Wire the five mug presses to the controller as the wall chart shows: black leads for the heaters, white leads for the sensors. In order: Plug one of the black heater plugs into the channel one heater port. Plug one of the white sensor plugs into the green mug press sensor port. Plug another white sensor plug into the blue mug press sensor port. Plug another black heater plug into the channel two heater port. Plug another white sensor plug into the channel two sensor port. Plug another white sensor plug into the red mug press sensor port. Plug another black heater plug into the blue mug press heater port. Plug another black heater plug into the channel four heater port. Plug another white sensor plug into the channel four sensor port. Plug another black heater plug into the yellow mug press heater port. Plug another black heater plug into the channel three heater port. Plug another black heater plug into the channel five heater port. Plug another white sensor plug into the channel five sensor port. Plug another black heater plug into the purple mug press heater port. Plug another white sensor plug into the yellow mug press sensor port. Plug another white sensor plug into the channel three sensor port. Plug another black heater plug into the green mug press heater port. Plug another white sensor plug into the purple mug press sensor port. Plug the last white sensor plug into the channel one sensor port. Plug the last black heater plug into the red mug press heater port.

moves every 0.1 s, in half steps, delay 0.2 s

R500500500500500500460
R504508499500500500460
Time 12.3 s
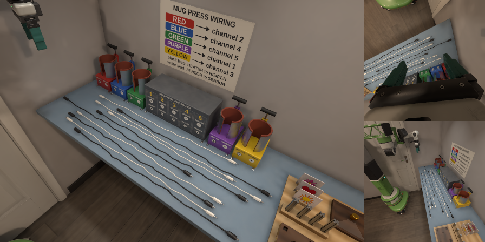C544 R377584427500600500432500574094e306536387

R513522497502500499460
R528546496505500495500
R545574494507500490460
R555594495512500487460e508564515
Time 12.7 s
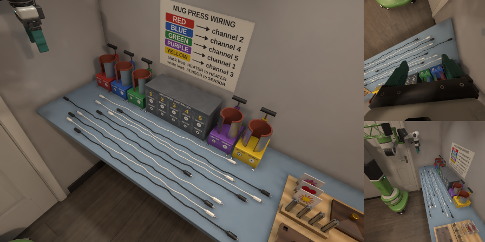C544 R380589427502600502432500574076e307540388

R563600497515500483460e507566512
R566602500518500482464
R566604502518500480500
R567602498519500478500
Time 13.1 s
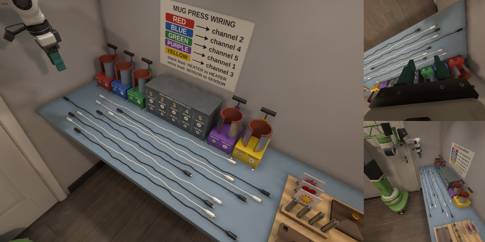C544 R393611427512599512432500574040e309555391

R564602493519500478500
R562600488518500482500e517582492
R556594485515500485500
R546576484509500490500
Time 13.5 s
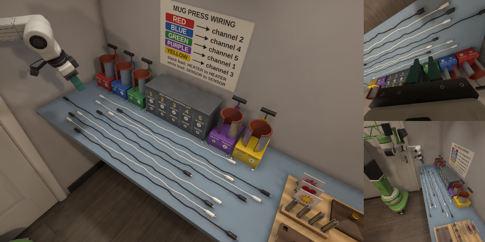C544 R407633426526593524432500574022e312574391

R530552488506500493500
R514528494
R505512497
R500502500
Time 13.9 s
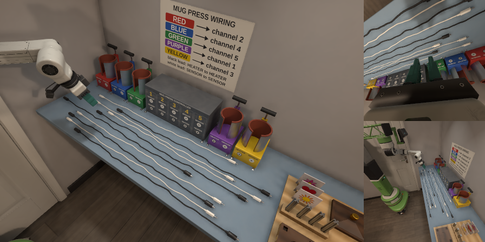C544 R414645423531591528432500574022e315584389

hold
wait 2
B501499501
B505494505
B511484511
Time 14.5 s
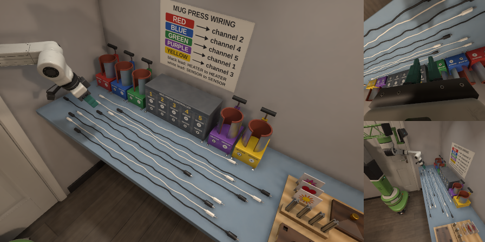C544 R414645423531591529432500574022e315585389

B519474518
B526466524
B531459529
B534455533
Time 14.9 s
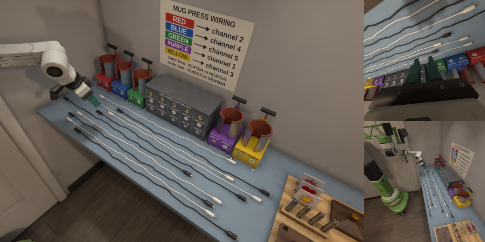C544 R418645425530591530429500571022e322585387

B536452535
B537451535
B536454533
B532459529
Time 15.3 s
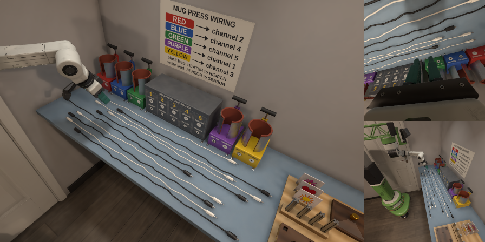C544 R427645431527591533422500563022e336585383

B526465525
B519474519
B511484511
hold
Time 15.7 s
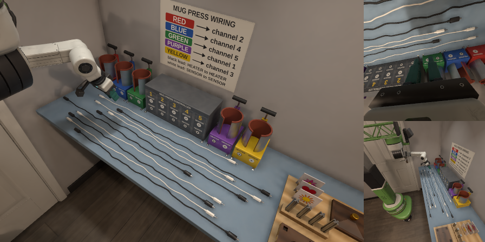C544 R434645437524591535417500556022e346585381

hold
hold
hold
hold
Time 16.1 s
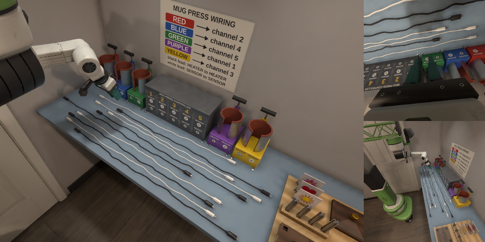C544 R435645438523591535417500555022e347585381

hold
R503506505500490500500 B500500500
R505512512500476500500
R505518518500460500500
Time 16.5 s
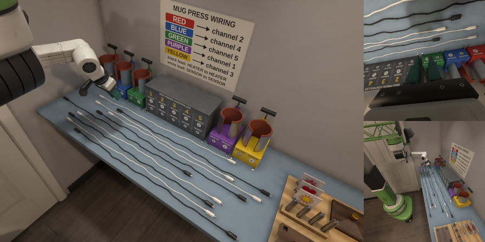C544 R435646438522591536415500553022e347585381

R503518519500446500500
R503518518500440500500
R502516515500438500500
R502516515500438500500e549538524
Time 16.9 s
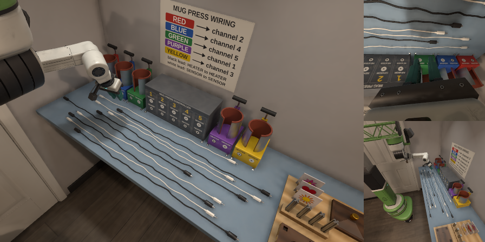C544 R436650442509591541402500520022e355594384

R502516515501440502500
R501514513501440502500
R501516511500438500500
R501516511500438500500
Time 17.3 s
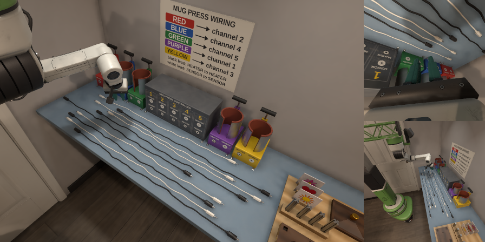C544 R436653445489591541403500475022e366603389

R503516511500440500500e557528520
R503518511500440500500e557524520
R503522513500442500500e556522516
R496528515499452502500
